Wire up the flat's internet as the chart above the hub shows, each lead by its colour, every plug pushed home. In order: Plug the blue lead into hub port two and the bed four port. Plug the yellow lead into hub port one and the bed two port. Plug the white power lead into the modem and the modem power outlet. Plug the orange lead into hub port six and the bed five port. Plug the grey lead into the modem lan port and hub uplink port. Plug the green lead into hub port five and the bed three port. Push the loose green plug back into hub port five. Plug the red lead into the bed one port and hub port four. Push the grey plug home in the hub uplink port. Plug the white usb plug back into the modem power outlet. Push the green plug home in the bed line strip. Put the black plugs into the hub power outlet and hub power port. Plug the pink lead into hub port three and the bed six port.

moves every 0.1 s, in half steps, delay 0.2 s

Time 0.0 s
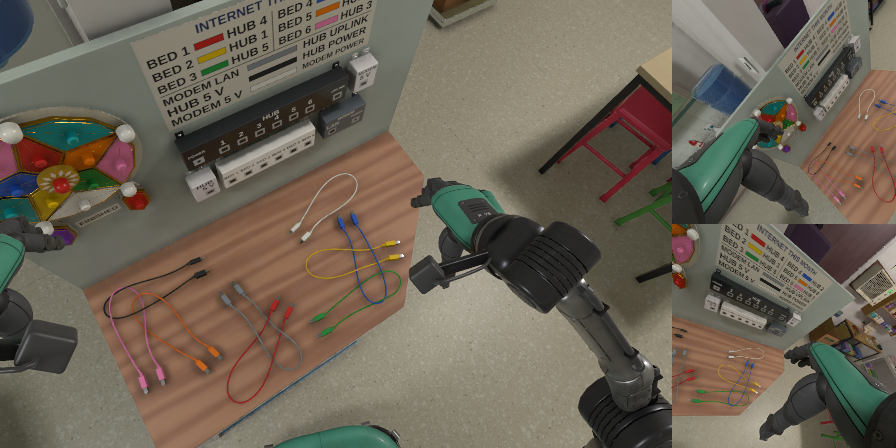C566 R544636306501600500480500598096t515488623i521606624m504606625r487607622l472604602e606642249 L437614278501600499520499402096t515512623i521394624m504394625r487393622l472396602e448634209

hold
B501497502
B505490507
B511480515
R507502505 B517470523
L510500511 B523460530
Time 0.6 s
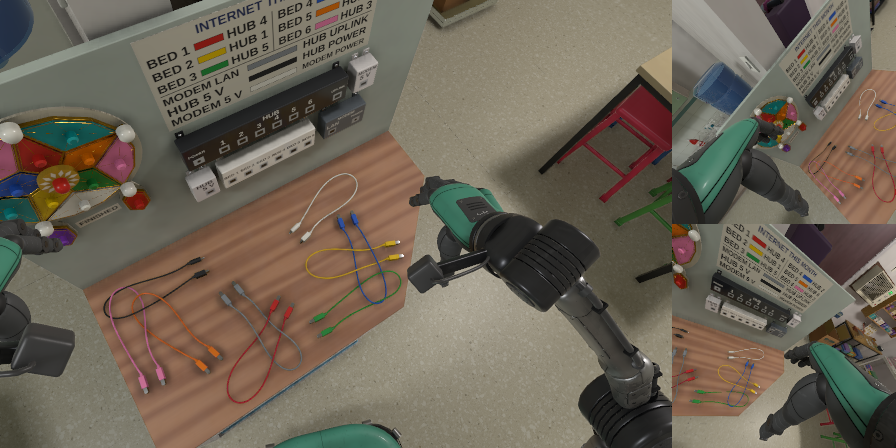C566 R544636308501600500478500598096t515488623i521606624m504606625r487607622l472604602e608642253 L437614277501600499522499403096t515512623i521394624m504394625r487393622l472396602e451634210

B527453535
B530448540
B533444543
B534441545
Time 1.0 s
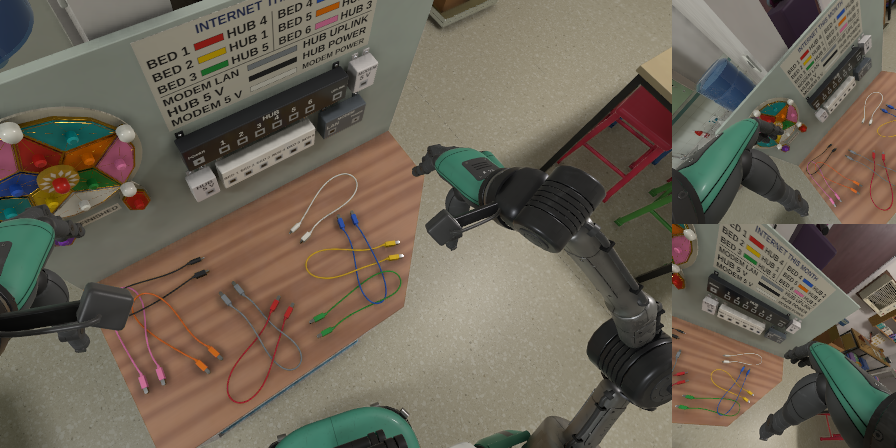C566 R548636324501600500468500595096t515488623i521606624m504606625r487607622l472604602e615642275 L445614283501600499532499405096t515512623i521394624m504394625r487393622l472396602e464634216

B535441546
B534442545
B532445542
B529449538
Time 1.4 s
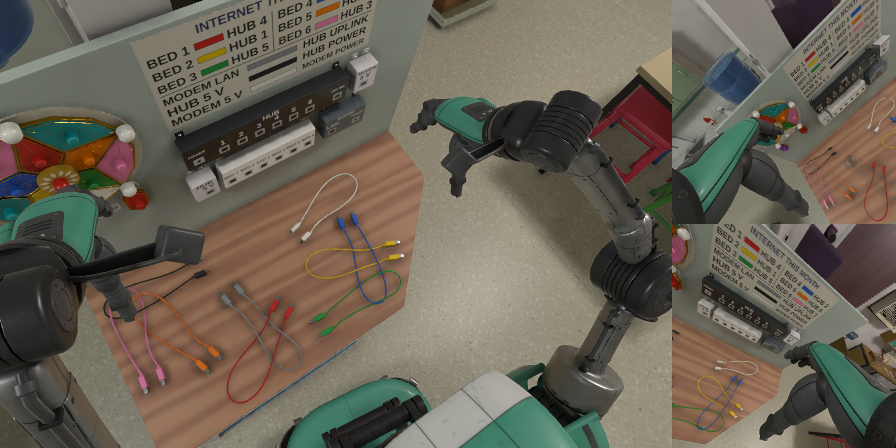C566 R549636345500600500456500590096t515488623i521606624m504606625r487607622l472604602e622642304 L452614290501600499544499410096t515512623i521394624m504394625r487393622l472396602e480634226

B525456534
B521464528
B515473521
B509482513
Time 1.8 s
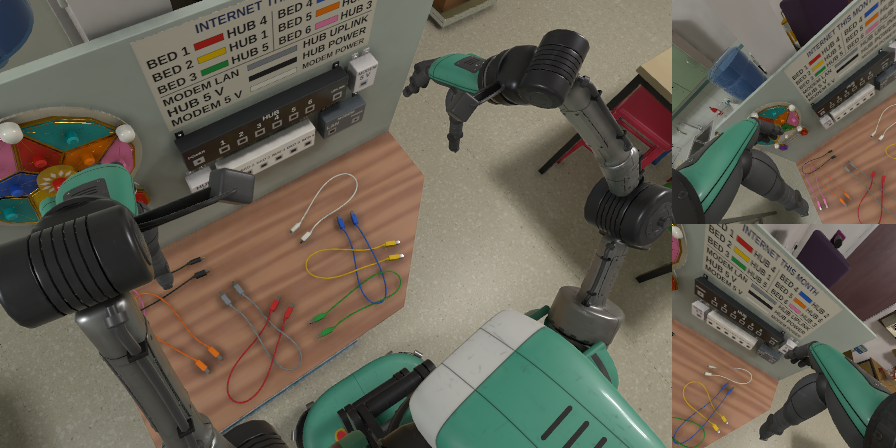C566 R549637361500600500447501585096t515488623i521606624m504606625r487607622l472604602e625642328 L458614297501600499553499415096t515512623i521394624m504394625r487393622l472396602e492634236

B504492506
hold
hold
hold
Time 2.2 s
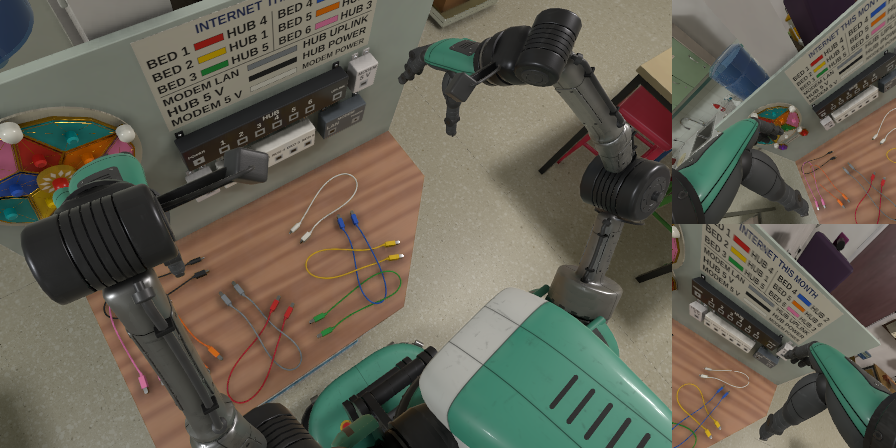C566 R548637364500600500445500584096t515488623i521606624m504606625r487607622l472604602e626642333 L458614298501600499555499417096t515512623i521394624m504394625r487393622l472396602e494634238

hold
hold
hold
hold
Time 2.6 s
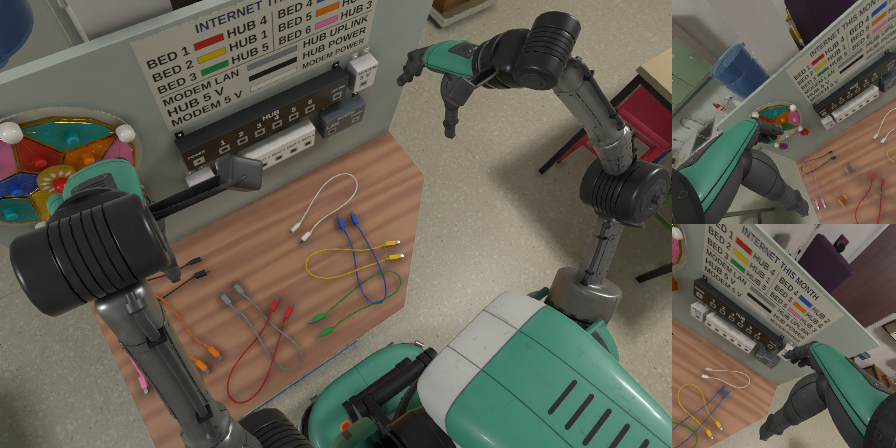C566 R548637364501600500445500584096t515488623i521606624m504606625r487607622l472604602e625642333 L458614298501600499555499417096t515512623i521394624m504394625r487393622l472396602e494634238

hold
hold
hold
Lm500501500
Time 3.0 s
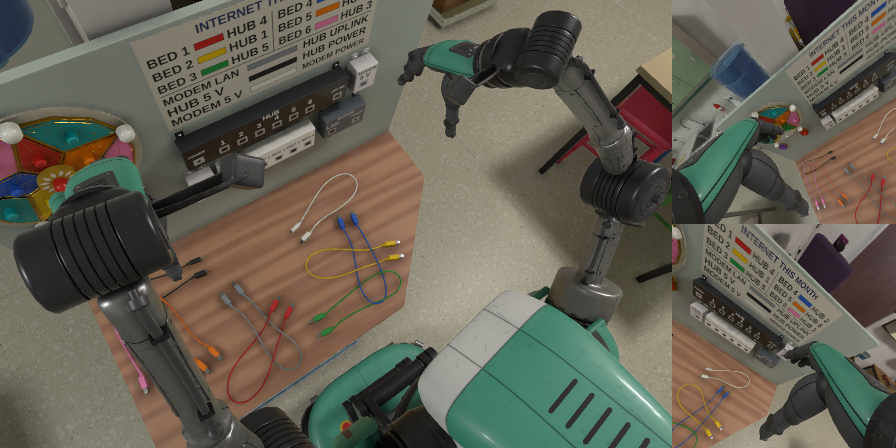C566 R547636364501600500445500584096t515488623i521606624m504606625r487607622l472604602e626642333 L458614297501600499555499417096t515512623i521394624m504394625r487393622l472396602e494634238

Li498500500m500515500r500508501l500501501
Li496500500m500547485r500538496l502520507
Li495500500m501555465r502563471l505552498
Lm502542453r502554450l507563471
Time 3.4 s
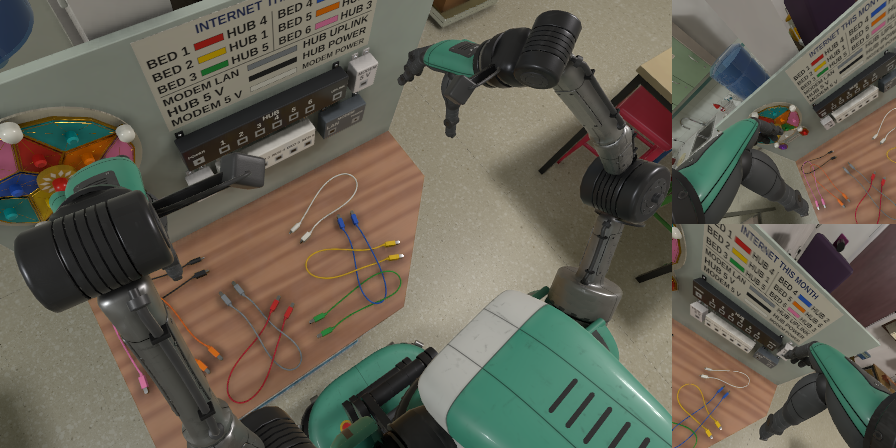C566 R548636364501600500445500584096t515488623i521606624m504606625r487607622l472604602e626642333 L458614298501600499555499417093t515512623i519394624m504414624r487406623l472401605e494634238

Li498500500m502518464r502527451l505542452
Lr501505472
Ll500500482
hold
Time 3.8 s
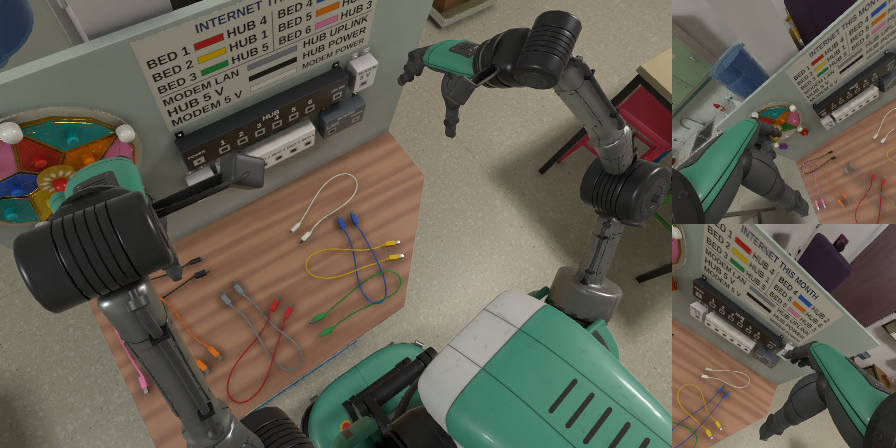C566 R548636364501600500445500584096t515488623i521606624m504606625r487607622l472604602e626642333 L458614298501600499555499417072t515512623i516395624m506456576r490460569l478462565e494634238

Rm500499500 Lm500500499r500500499l501500498
Ri498500500m500485500r500492501l500499501
Ri496500500m500453485r500462496l502480507
Ri495500500m501445465r502437471l505448498 Ll500499499
Rm502458453r502446450l507437471
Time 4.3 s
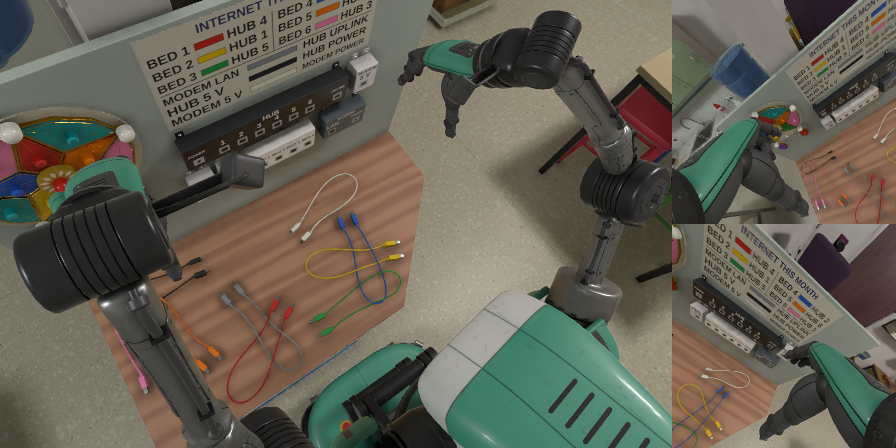C566 R548636364501600500445500584096t515488623i520606624m504597625r487602622l472603603e626642333 L458614298501600499555499417072t515512623i516395624m506456574r490460566l479462560e494634238

Ri498500500m502482464r502473451l505458452
Rr501495472
Rl500500482
hold
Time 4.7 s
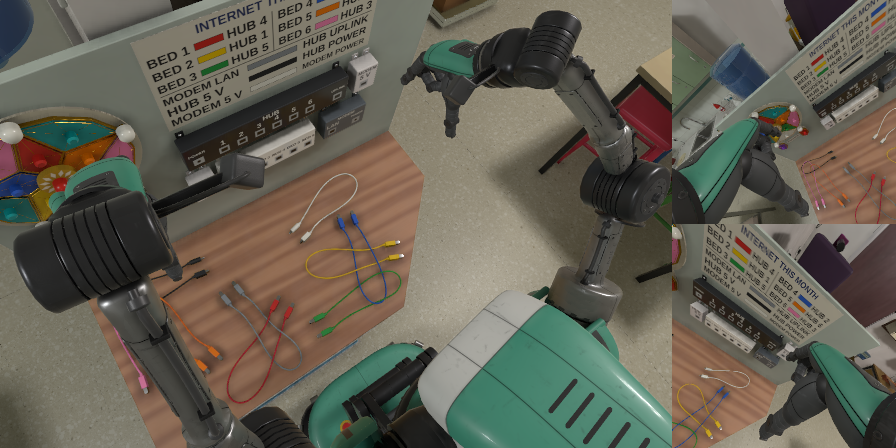C566 R548636364501600500445500584072t515488623i516604624m506544578r489540572l479537570e626642333 L458614298501600499555499417072t515512623i516395624m506456574r490460566l479461559e494634238

R490514503502494498500t500505501i500495501m500500499r500500499l501501498 L502504516499500504500t500495501i500505501
R475538508503484491500t500511501i500489501 L507514545496502513500t500489501i500511501
R458568514504474485500t500512501i500489501 L514526579491506522500t500488501i500511501
R444594521506464483500t500513500i500488500 L518538605490508530500t500487500i500512500
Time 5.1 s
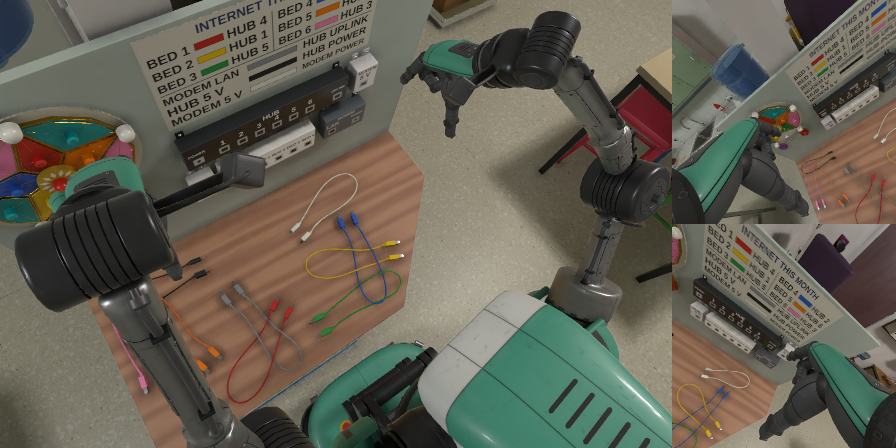C566 R546638364502600501443500582067t515491624i516602625m506544575r490540567l479539560e625643334 L458615300499600499555500416067t515509624i516398625m506456574r490460566l479461559e494635239

R438610519506458483500t500512500i500487500e485538533 L524546618491512534500t500488500i500513500
R439614511506454485500t500513500i500487500e487540532 L528550619493516533500t500487500i500513500
R444616502508450487500t500514500i500487500e491544534 L535552614495518533500t500486500i500513500
R447618498509448491500t500512500i500488500e493546533 L539554611499520533500t500488500i500512500
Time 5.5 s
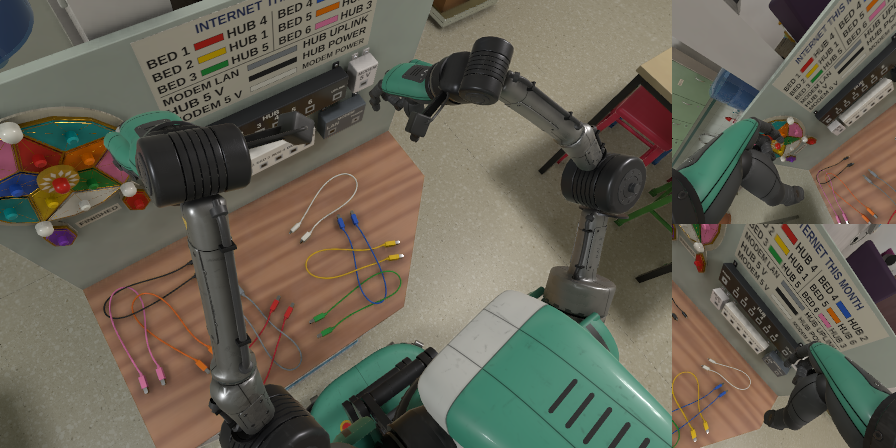C566 R535658368514599506424506564043t515507624i516585625m506544574r490540567l479539560e621651341 L461623321477597493548505413043t515493624i516415625m506456574r490460566l479461559e495637248

R448620494507448495500t500510500i500490500 L545556609501524530500t500490500i500510500
R452620491508448499500t500507500i500496500 L550558606502526528500t500493500i500504500e502514528
R458622488510448502500t500502500i499497500 L556558603506530527500t500498500i500503500e502510524
R463622483511446508500t500503500 L563558598508532525500t500497500i499502500
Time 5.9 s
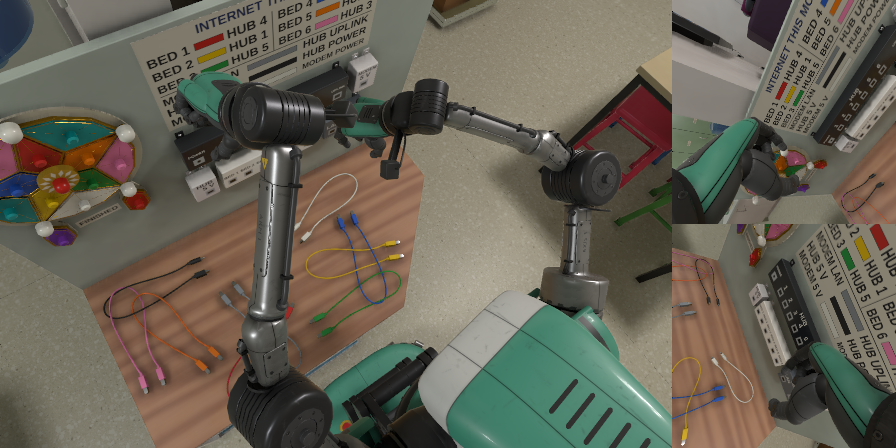C566 R524683367516597518406509532022t515521624i516571625m506544574r490540567l479539560e619661348 L469634345455589496532512406022t515479624i516429625m506456574r490460566l479461559e496640255

R471622480514448512500t501508498i501490498m500500499r500500499l500500499 L571558593510534523500t501492498i501510498m500500499r500500499
R479620481517450518500t500501500i500499500m500500501e532566524 L576556588511536519500t500499500i500501500m500500501
R490620485522454523500t500509498i501491498m500500499e549566517 L583554583513538516500t500490498i501509498m500500499e499516520
R507622493527460528500t499497501i499504501m500500501e563570513 L588552576516540514500t499503501i499496501m500500501e496514517
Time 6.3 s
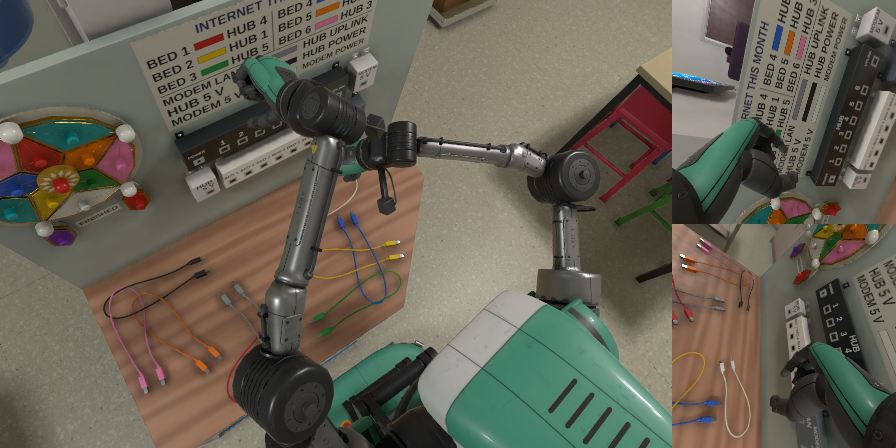C566 R516709365501595531400503495013t516527624i516566624m506544574r490540566l479539559e624675354 L482646366441580512507521402013t516473624i516434624m506456574r490460566l479461559e496644260

R529618504534470527500l500500501 L597544566520544511500e494512513
R554620512540480524500 L604544557522546509500e490520514
R570610520541488520500 L606534549523548507500e488518512
R581604524542496510500 L609524540527548504500r500500501e485520510
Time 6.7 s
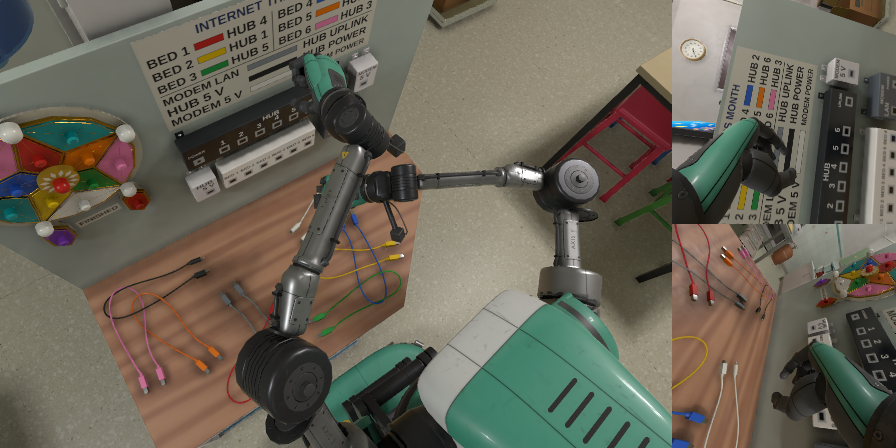C566 R518734365475584547406490468015t515526624i515568625m506544575r490540566l479539559e638689355 L501657382441571539476531408015t515474624i515432625m506456575r490460566l479461559e495647264

R576596523539502502500 L605510527530548499500e483520507
R563590517532504499500 L599502513532548497500e477526506
R542578512522504499500 L587486501536548495500
R521566507512502498500 L577476490537546492500
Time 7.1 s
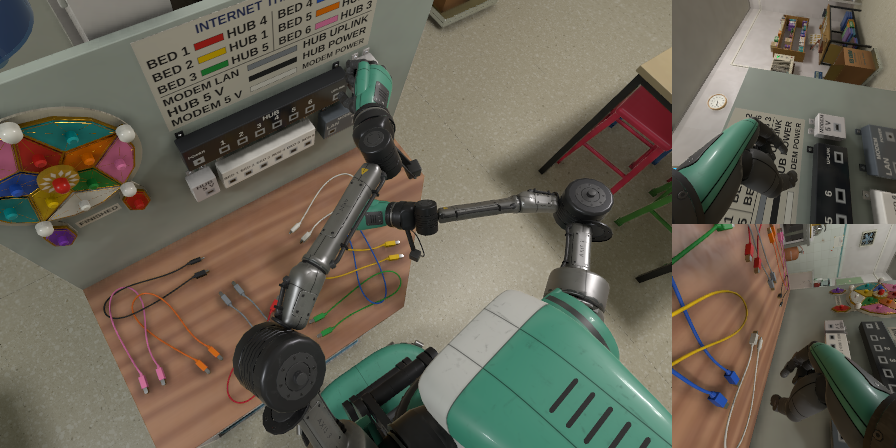C566 R534755370469567568407494463017t515525624i515569625m506544575r490540566l478539560e653703350 L524660391458559569447546429017t515476624i515431625m506456575r490460566l479461559e492651266

R507546503 L563466478537542492500
L548454469541540492500
L528444457545538491500
R500498500 L506438448547534491500
